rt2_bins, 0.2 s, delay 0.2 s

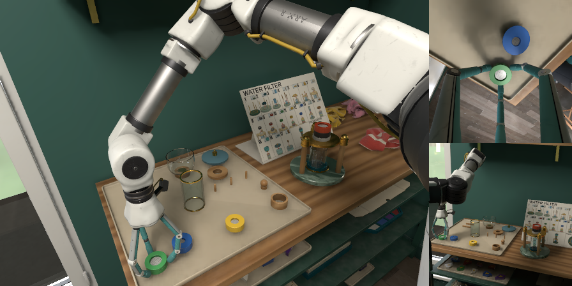R 493 -212 26, 0 0 -100, -81 59 0, 52, tips 0 -31 200, 27 16 200, -29 18 199. Base. Camera 197 157 575, 28 -84 -47, -95 -29 -6

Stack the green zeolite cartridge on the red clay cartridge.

0 127 127 134 128 128 128 206 128 130 127 126 127 127 131 127 127 128 128 128
